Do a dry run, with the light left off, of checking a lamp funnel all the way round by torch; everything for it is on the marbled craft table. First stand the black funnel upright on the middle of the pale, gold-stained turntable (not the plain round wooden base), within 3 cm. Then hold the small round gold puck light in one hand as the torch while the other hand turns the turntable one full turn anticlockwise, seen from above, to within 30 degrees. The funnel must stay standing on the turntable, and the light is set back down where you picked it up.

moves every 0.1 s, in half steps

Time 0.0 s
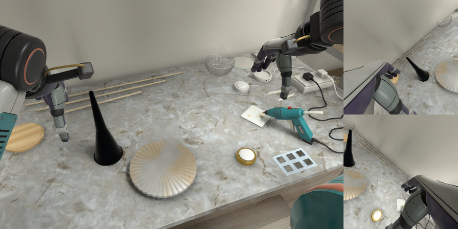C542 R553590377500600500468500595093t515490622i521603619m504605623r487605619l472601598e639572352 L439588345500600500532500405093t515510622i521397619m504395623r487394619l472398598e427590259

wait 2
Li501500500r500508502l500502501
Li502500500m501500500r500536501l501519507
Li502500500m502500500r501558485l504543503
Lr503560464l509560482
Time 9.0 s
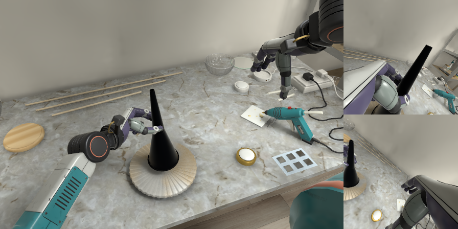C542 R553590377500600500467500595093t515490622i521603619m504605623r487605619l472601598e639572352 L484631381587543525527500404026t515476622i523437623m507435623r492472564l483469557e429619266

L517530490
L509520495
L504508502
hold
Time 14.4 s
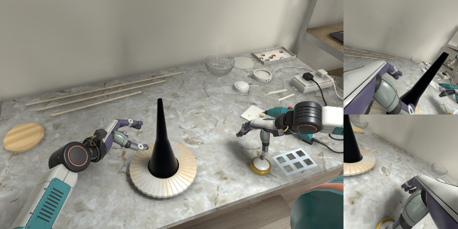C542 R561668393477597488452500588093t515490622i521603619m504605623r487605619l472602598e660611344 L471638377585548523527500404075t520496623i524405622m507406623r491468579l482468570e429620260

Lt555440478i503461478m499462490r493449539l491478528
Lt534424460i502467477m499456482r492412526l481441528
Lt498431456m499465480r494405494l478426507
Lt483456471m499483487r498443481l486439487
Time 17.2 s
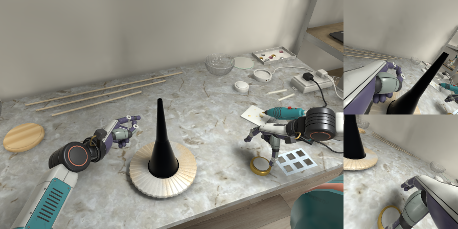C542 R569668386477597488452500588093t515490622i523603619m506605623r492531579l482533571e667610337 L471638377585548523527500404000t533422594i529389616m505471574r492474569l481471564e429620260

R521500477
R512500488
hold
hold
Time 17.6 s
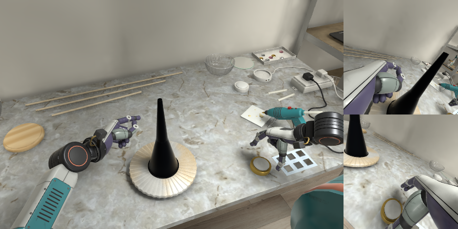C542 R572668382477597488452500588093t515490622i523603619m506605623r492531578l482532571e670610334 L471638377585548523527500404000t533422594i529389616m505471574r492474569l481471564e429620260

R500502500
R500518500t500504500i500497501m500496500
R500536500t500505500i500496501m500495500
R500544500t500505500m500495500
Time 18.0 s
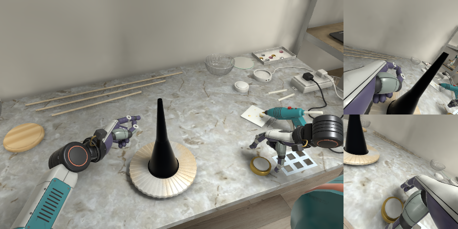C542 R572673383477597488452500588093t515493622i523601620m506602623r492531578l482532571e669611334 L471638377585548523527500404000t533422594i529389616m505471574r492474569l481471564e429620260

R500544500
R500540500i500499501
R500532500t500502500i500498501m500498500
R501518498t500501500i500499501m500499500
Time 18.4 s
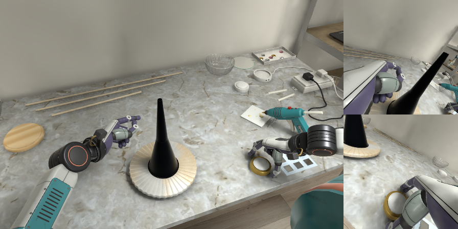C542 R572681383477597487452500588088t515496622i523599621m506599623r492531578l482532571e668614335 L471638377585548523527500404000t533422594i529389616m505471574r492474569l481471564e429620260

Rt499500500
Rt500499500
hold
Rt500502500i500499500m500498500
Rt500505500i500495501m500495500
Ri500497501
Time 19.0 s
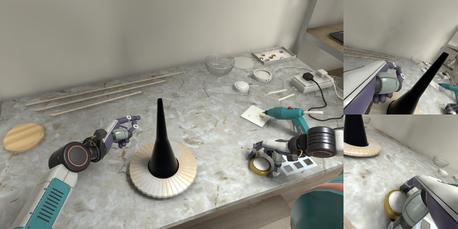C542 R572682383477597488452500588081t515499622i523595621m506595623r492531578l482532571e668615335 L471638377585548523527500404000t533422594i529389616m505471574r492474569l481471564e429620260

Rt500505500i501500500m501495500
Rt500504500i500498501m501495500
Rt500504500i500496501m500495500
Rt500504500m500495500
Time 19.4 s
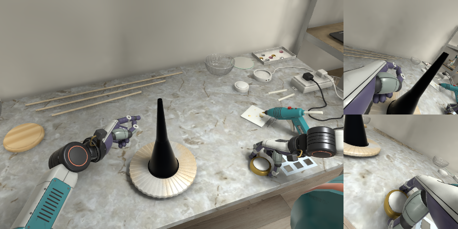C542 R572682383477597488452500588072t515504622i523592622m506589623r492531578l482532571e668615335 L471638377585548523527500404000t533422594i529389616m505471574r492474569l481471564e429620260

Ri500495501m500495500
Rt500503500i500495501m500495500
Rt500501500i500495500m499500500
Rt499500500i500501500m500499500
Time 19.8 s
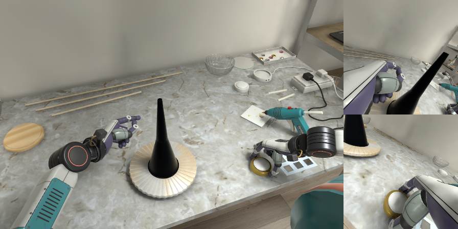C542 R572682383477597488452500588067t515505622i523588623m506587623r492531578l482532571e668615335 L471638377585548523527500404000t533422594i529389616m505471574r492474569l481471564e429620260

Rt500509500i500499500m500496499r500499498l501500499
Rt501518499i500494501m500491499r500499496l501499496
Rt501522498i499490501m500489499
Rt501520498m500489499r500499496l502499496
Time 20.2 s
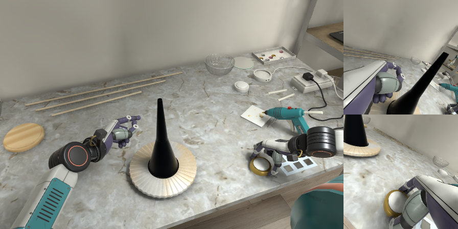C542 R572682383477597488452500588064t515508622i524588623m506586623r492531575l483532567e668615335 L471638377585548523527500404000t533422594i529389616m505471574r492474569l481471564e429620260

Rt501522497i499488501m500487498r500499496l502499496
Rr500499496
Rr500499496l501499496
Ri499490500r500499496l501499496
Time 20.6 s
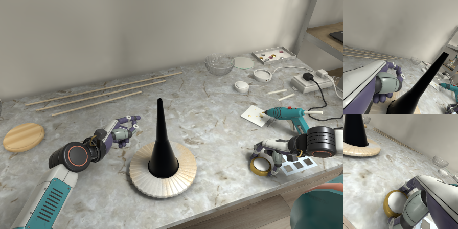C542 R572682383477597488452500588064t515507622i524587623m506585623r492529571l484530562e668615335 L471638377585548523527500404000t533422594i529389616m505471574r492474569l481471564e429620260

hold
Rr500499496l500500498
R498486499 L497502501501504503500
R498464499i499491501r500499496l500501499 L491508505500508509500
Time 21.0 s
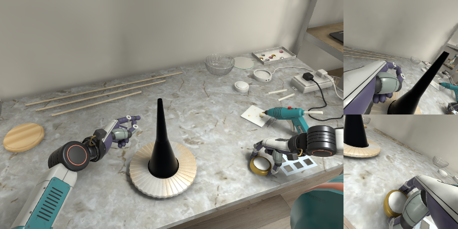C542 R571680383477597487452500588063t515507622i524587623m506585623r492528568l484530559e668614335 L471639377584549522525500403000t533422594i529389616m505471574r492474569l481471564e429621261

R494442504e500474504 L486514511500514515500
R484428512 L482516516501520522500
R472438525505496493500r500500497l500501499 L479522519499522526500
R458464530512490483500 L477524518501524527500
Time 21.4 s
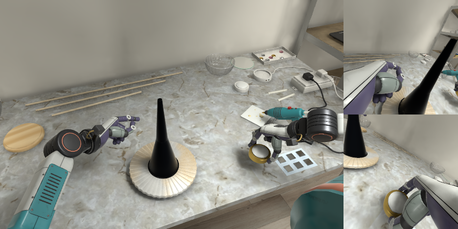C542 R567667386481598490450499587064t515507622i524587623m506585623r492528565l483531557e666610338 L467644380577563509509503400000t533422594i529389616m505471574r492474569l481471564e431622269

R446480538519486478500 L478524516501524527500
R433488547521484477500 L477524518501524529500
R427490553522484475500 L481526518499524528500
R426490555522486475500 L484524517499524526500
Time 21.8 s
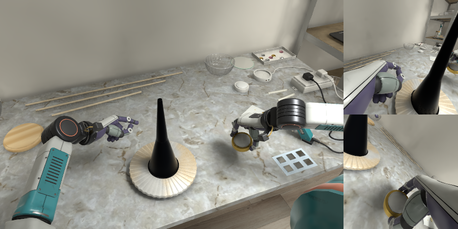C542 R553665398500600504440497580064t515507622i524587623m506585623r492528565l483531556e650610351 L461650384563578496490503401000t533422594i529389616m505471574r492474569l481471564e435622279

R428488554522486475500e406490550 L489522515501524527500
R428490554522486475500e405486543 L492524514501524529500
R426490555522486475500e401488537 L493524510501524529500
R427492553521484477500e401488531 L496524509501522529500
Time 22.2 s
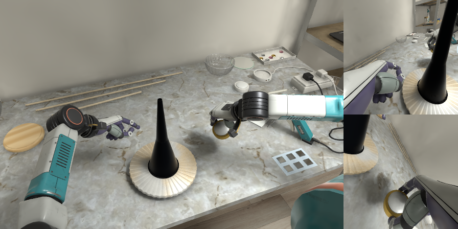C542 R537663410518596521431497572064t515507622i524587623m506585623r492528565l483531556e628608361 L458656386544589487471500404000t533422594i529389616m505471574r492474569l481471564e439620289

R429490552521484477500e405486522 L499522508501522527500
R432490551521486477500e408488514 L501520507501524527500
R441492544518488479500 L507522505501524529500
R458496532513492486500 L509524504499524528500
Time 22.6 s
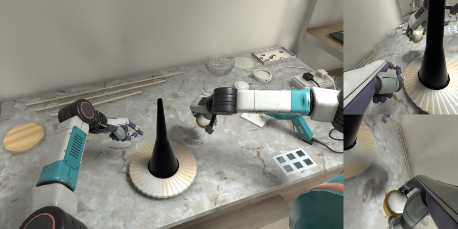C542 R523661421531588536424500564064t515507622i524587623m506585623r492528565l483531556e608605364 L458662387521596481455492411000t533422594i529389616m505471574r492474569l481471564e442618295

R477496518510494493500 L510520502500524526500
R492498508 L513522501501524527500e511488516
L513520501501524527500
L511518500501524527500
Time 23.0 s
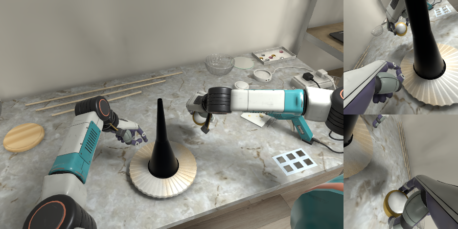C542 R522661423531587539422500563064t515507622i524587623m506585623r492528565l483531556e603605364 L460666388498598479442482420000t533422594i529389616m505471574r492474569l481471564e445616299

R501500498 L509518500500522524500
L507516499500516520500
L507518499501510513500
L506528501
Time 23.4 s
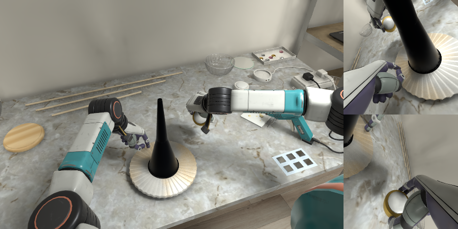C542 R522661423531587539422500563064t515507622i524587623m506585623r492528565l483531556e604605364 L460670388483597480437474427000t533422594i529389616m505471574r492474569l481471564e446616301

L504528502500502500500
L500520500
L499510497
hold
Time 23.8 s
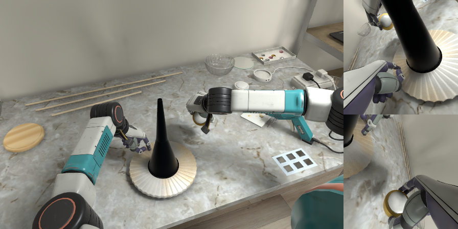C542 R522661423531587539422500563064t515507622i524587623m506585623r492528565l483531556e604605364 L461675388483597481436475427000t533422594i529389615m505471574r492474569l481471564e447618301

L501504498
hold
hold
Li500502500
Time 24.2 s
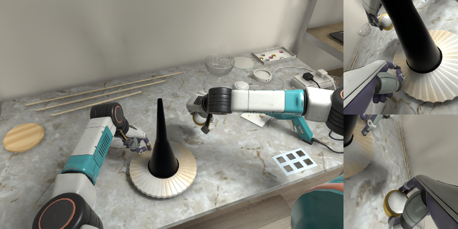C542 R522661423531587539422500563064t515507622i524587623m506585623r492528565l483531556e604605364 L461675388484597481436475427000t533422594i529388615m505471574r492474569l481471564e447618301

L493504490499496502500
L482504477499492502500
L475502458497486501500i499502501
L473502442497482501500i499501501
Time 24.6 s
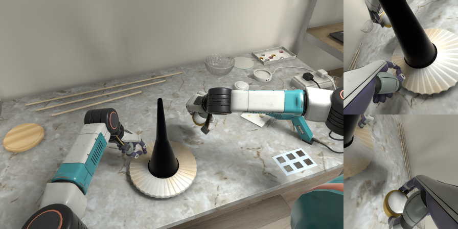C542 R521661422531587539422500563064t515507622i524587623m506585623r492528565l483531556e603605364 L457675382485597480442475422000t533422594i528389615m505471574r492474569l481471564e443619296

L479502434499480502500i500501501
R500498500 L488504429497480501500i501503501e457492429
R500498500 L498504429497480501500e464488434
L507504429497480501500
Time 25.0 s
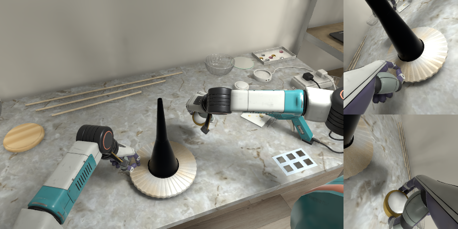C542 R521661423531587539422500563064t515507622i524587623m506585623r492528565l483531556e603605364 L456675367488597479455475414000t533422594i528390615m505471574r492474569l481471564e434617280

L518504429497480501500i501503501
R501500498 L528504431496480500500i501502501
L538504434496480498500
L544504439498480499500
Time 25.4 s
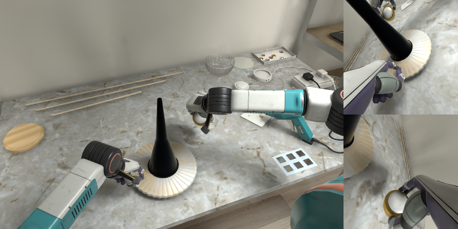C542 R522661423531587539422500563064t515507622i524587623m506585623r492528565l483531556e604605364 L462675353492597477468476408000t533422594i529391616m505471574r492474569l481471564e429616267

L551504448497480501500
L558504458496480500500
L565504467496480500500
L568504475496480500500i500501501
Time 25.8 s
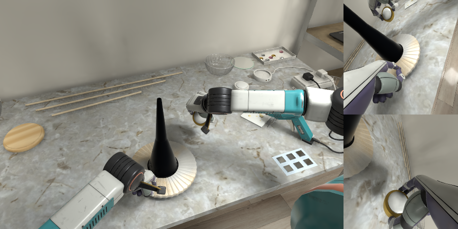C542 R522661423531587539422500563064t515507622i524587623m506585623r492528565l483531556e604605364 L474675346495597476481476405000t533422594i529391616m505471574r492474569l481471564e429617264

L571504483497482501500e510508533
L570504494497480501500i499500500e515510546
L568504504496480500500i499500500e520516555
L563504510496482500500e523518558
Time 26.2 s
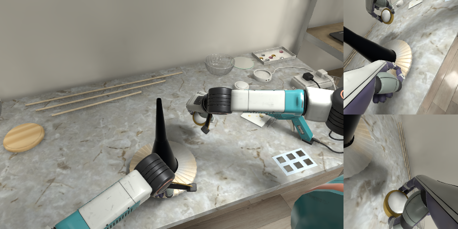C542 R522661423531587539422500563064t515507622i524587623m506585623r492528565l483531556e604605364 L491675345499597475496475403000t533422594i529390616m505471574r492474569l481471564e431619272

L551504514497486501500e521514551
L537504514497488501500i501500500
L523498508
L510490502
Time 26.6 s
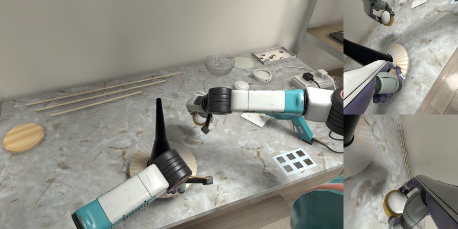C542 R522661423531587539422500563064t515507622i524587623m506585623r492528565l483531556e604605364 L497674348500597475503475403000t533422594i529389615m505471574r492474569l481471564e435621281

L491482496498502499500
L467480486500510500500i500501500
L441482481500518500500
L420488484498522499500
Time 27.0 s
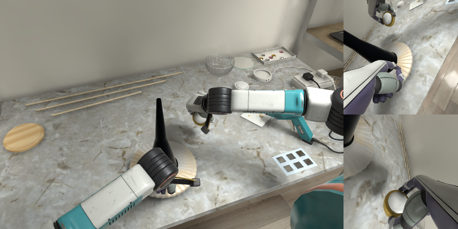C542 R522661423531587539422500563064t515507622i524587623m506585623r492528565l483531556e604605364 L488670345498597474494474404000t533422594i529390616m505471574r492474569l481471564e432618274

L408492495500526500500
L406496511500528500500
L411498529500526500500i500499500
L418500547500526500500
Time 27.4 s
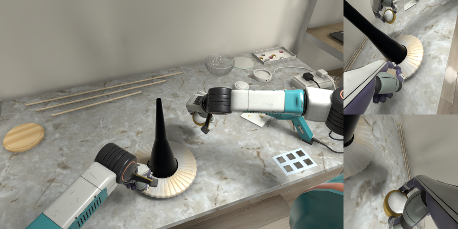C542 R522661423531587539422500563064t515507622i524587623m506585623r492528565l483531556e604605364 L468670349493597475474474407000t533422594i529390616m505471574r492474569l481471564e428615265

L430498561500528500500e507494534
L444498574500528500500
L459500583502526501500
L474500589502526501500
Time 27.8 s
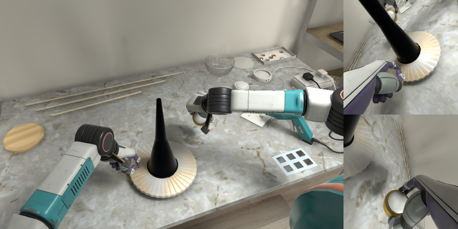C542 R521661423531587539422500563064t515507622i524587623m506585623r492528565l483531556e604605364 L456670366489597477456474414000t533422594i529389616m505471574r492474569l481471564e432615276

L495500592501528503500
L516502592501530503500
L526502579502526501500
R503498499 L529504559502520501500
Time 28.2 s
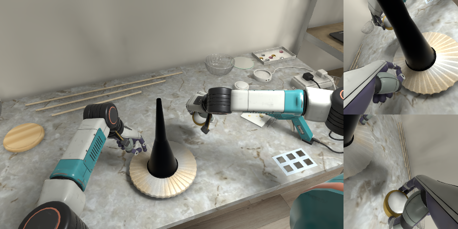C542 R521661423531587539422500563064t515507622i524587623m506585623r492528565l483531556e604605365 L458671383485597479441474424000t533422594i529389616m505471574r492474569l481471564e443617296

L521510536501512503500
L511518514
L502520501
L499516497
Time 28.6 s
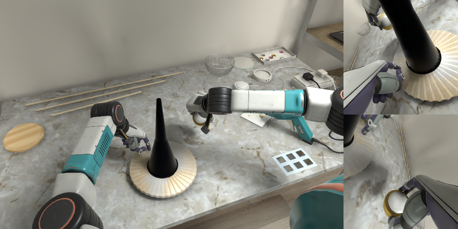C542 R522661423531587539422500563064t515507622i524587623m506585623r492528565l483531556e604605365 L461674388483597480437474427000t533422594i529389616m505471574r492474569l481471564e447618301

L500508500
R500500500 L498504499500500500500
L499504497i499501500
L499504497
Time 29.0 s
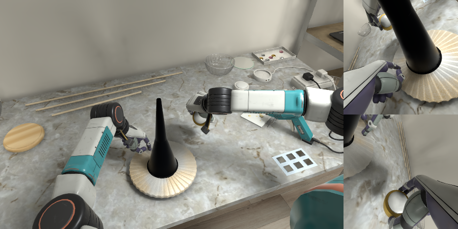C542 R522661423531587539422500563064t515507622i524587623m506585623r492528565l483531556e604606365 L461675388484597481436475427000t533422594i530388615m505471574r492474569l481471564e447619301

Li499502501
L493504490499498502500i499502501
R500498500 L482504477499492502500i499502501e479494478
L475502458497486501500i499503501
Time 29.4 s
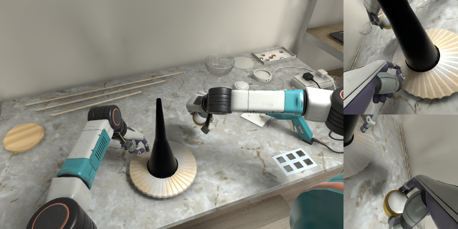C542 R522661423531587539422500563064t515507622i524587623m506585623r492528565l483531556e604606365 L460675387484597481438475425000t533422594i529388615m505471574r492474569l481471564e445619299

R501496498 L473502442497482501500i499504502
L479504434497480501500
R500500500 L487504431497478501500
R500500500 L498504429497480501500
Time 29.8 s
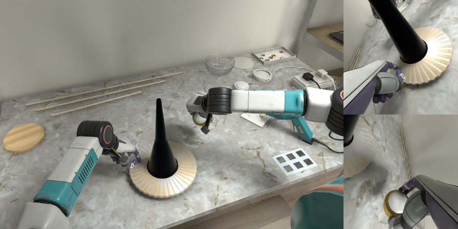C542 R521661423531587539422500563064t515507622i524587623m506585623r492528565l483531556e603606364 L455675371488597479452475416000t533422594i528390616m505471574r492474569l481471564e436618284

L507504429497480501500
L518504429497480501500
L527504429497480501500i501501500e478486445
L536504433496480500500
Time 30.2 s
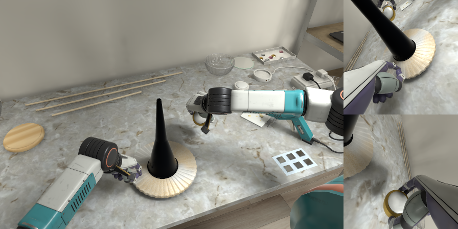C542 R522661423531587539422500563064t515507622i524587623m506585623r492528565l483531556e604606364 L460675357491597478465476410000t533422594i528390616m505471574r492474569l481471564e430616270

L544504441496480500500
L553504449497480501500
L559504456497480501500
L564504465496480500500
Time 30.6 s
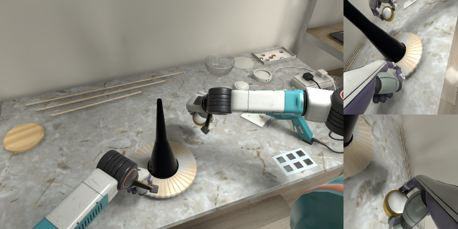C542 R522661423531587539422500563064t515507622i524587623m506585623r492528565l483531556e604606364 L472675347494597476479476405000t533422594i529390616m505471574r492474569l481471564e428616264

R500498500 L566504474496482500500
L571504483497482501500
L571504492497480501500
L569504502496480498500
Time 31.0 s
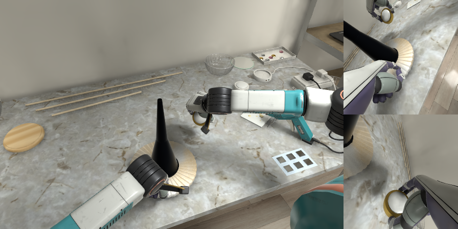C542 R521661423531587539422500563064t515507622i524587623m506585623r492528565l483531556e604606364 L485675344497597476491476403000t533422594i529390615m505471574r492474569l481471564e430619269

L563504510496482498500i501501501
L552504512497486501500
L539504511497488501500e520506544
L523504508i500501500
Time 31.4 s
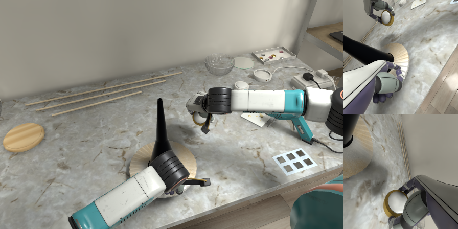C542 R521661423531587539422500563064t515507622i524587623m506585623r492528565l483531556e604606364 L497675348501597475502475403000t533422594i530388615m505471574r492474569l481471564e434621279

Li500501500
L503502499497498501500i500502501
L502502496i499504502
hold
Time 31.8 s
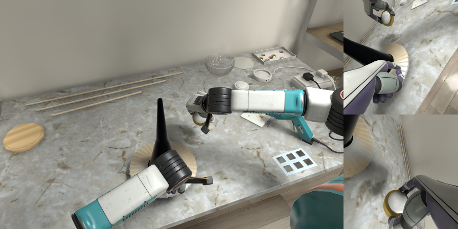C542 R522661423531587539422500563064t515507622i524587623m506585623r492528565l483531556e604606364 L497675348501597475503475403000t533422594i529388615m505471574r492474569l481471564e435621281

Rm500489499r499501498 Li499503501
Li500503501
Li500504501
R510500491497502503500 L499492497
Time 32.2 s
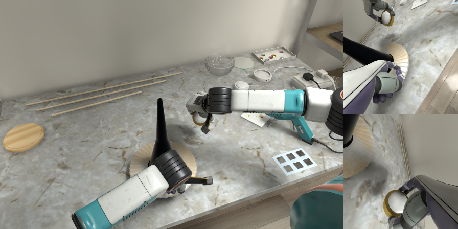C542 R522661423531587539422500563064t515507622i524587623m506585623r492528564l483531556e604606364 L497675348501597475503475403000t533422594i528389615m505471574r492474569l481471564e435621281

R527500479492506508500 L499468497
R546502465487510514500 L492450494498504499500i500501501
R562504453484512521500e587504490 L476446485500508500500i500498500
R572506446480514526500e601506483 L452452475500512500500
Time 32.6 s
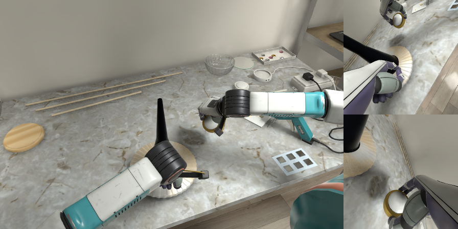C542 R532662414522594527428497569064t515507622i524587623m506585623r492528564l483531556e616606364 L493665346500597475499475403000t533422594i529391616m505471574r492474569l481471564e433617278

R575506443478516525500e604508476 L428458464500518500500
R578508442478516525500 L412462468500522500500
R576508442478516525500 L404462480500522500500
R578508442477516527500 L404462499504516500500
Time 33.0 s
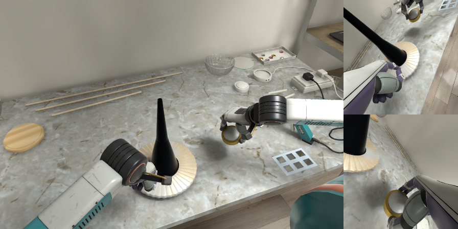C542 R549664401505599510437495578064t515507622i524587623m506585623r492528564l483531556e639609357 L474656340496597476484475404000t533422594i529390616m505471574r492474569l481471564e427611261

R578508442477514527500 L407464523510508498500
R576510442476514524500 L409466539512502499500
R575510443476516524500 L411466548512500499500
R565512452479514523500e575492435 L414466552512500499500e499488508
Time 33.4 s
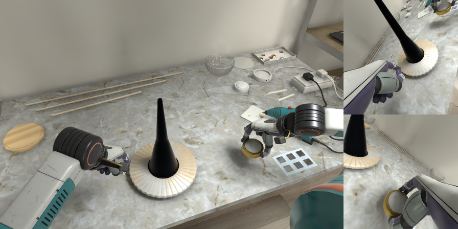C542 R565666388486599494448498585064t515507622i524587623m506585623r492528564l483531556e660611344 L453649349497599484482484403000t533422594i529390616m505471574r492474569l481471564e426608256

R551516463482512521500 L419468550512502499500
R535528474487508514500 L430474541512502499500
R522546484 L450482530509500500500
R511552490 L470488519
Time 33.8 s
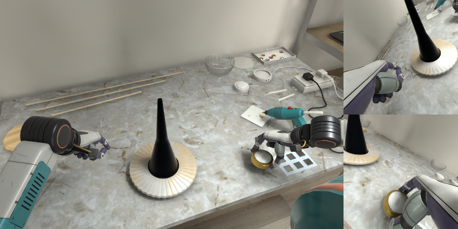C542 R571672383477597487452500587064t515507622i524587623m506585623r492528564l483531556e669611335 L441644357499600491481490402000t533422594i529390616m505471574r492474569l481471564e427607258

R504544495
R501534498 L497498501
R500528500
R500520500
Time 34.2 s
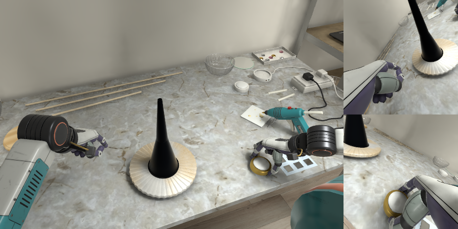C542 R571682383477597487451500587064t515507622i524587623m506585623r492528564l483531556e668614335 L439643358498600491481491402000t533422594i529390616m505471574r492474569l481471564e427607259

hold
hold
Rt501517498i499493500m500491499
Rt500506500i500498500m500497500r500500499
R501500498t500499500i500501500m500501500r500500501l500500501
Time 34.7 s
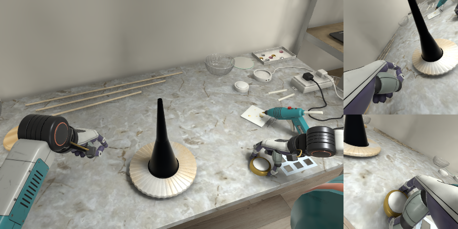C542 R571682383477597487452500587064t515507622i524588623m506586623r492528564l483531556e668615335 L439643358498600491481491402000t533422594i529390616m505471574r492474569l481471564e427607259

Rr499500500l499500500
Rt500499500r500500499l500500499
Rt500499500i500501500m500501500r500500499l501500500
Rt500497500i500502500m500503500r500500501l501500501
Rt500493499i500508498m500510499r500500503l501499504
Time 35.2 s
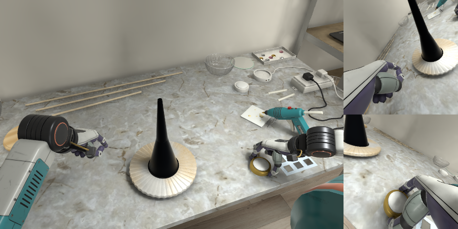C542 R572682382477597487452500587070t515504622i524590623m506588623r492528564l483531556e668615335 L439643358498600491481491402000t533422594i529390616m505471574r492474569l481471564e427607259

Rt500491500i500510498m500511500r500502506l500499507
Rt500492500i500509498m500509500r500502506l500500506
Rt500496500i500504499r500501505l499501509
Rr500501503
